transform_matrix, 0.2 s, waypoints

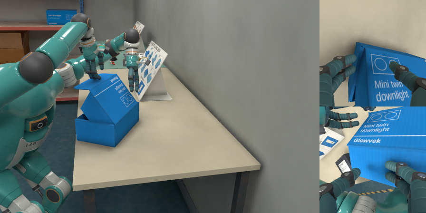R 345 175 250, 0 45 -89, 13 -89 -45, 44, tips 0 -31 145, 12 30 147, -12 30 147. L 462 266 163, 17 -30 -94, 26 -90 34, 61, tips 0 39 146, 12 -38 147, -12 -40 147. Base. Camera 1013 -863 591, -32 87 -38, 93 36 3
right matrix: 0.992 0.127 0.000 0.345 0.113 -0.886 0.449 0.175 0.057 -0.445 -0.894 0.250; gripper: 0.044; thumb: 0.000 -0.031 0.145; index: 0.012 0.030 0.147; middle: -0.012 0.030 0.147
left matrix: 0.949 0.262 0.174 0.462 0.305 -0.903 -0.304 0.266 0.078 0.342 -0.936 0.163; gripper: 0.061; thumb: 0.000 0.039 0.146; index: 0.012 -0.038 0.147; middle: -0.012 -0.040 0.147
base: 0.000 0.000 0.000

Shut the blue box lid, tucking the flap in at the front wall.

right matrix: 0.997 0.074 0.030 0.337 0.052 -0.890 0.452 0.176 0.060 -0.449 -0.891 0.240; gripper: 0.045; middle: -0.012 0.031 0.147
left matrix: 0.987 -0.029 0.158 0.479 0.052 -0.872 -0.487 0.270 0.152 0.489 -0.859 0.157; gripper: 0.081; thumb: 0.000 0.050 0.145; index: 0.012 -0.049 0.146; middle: -0.012 -0.049 0.147
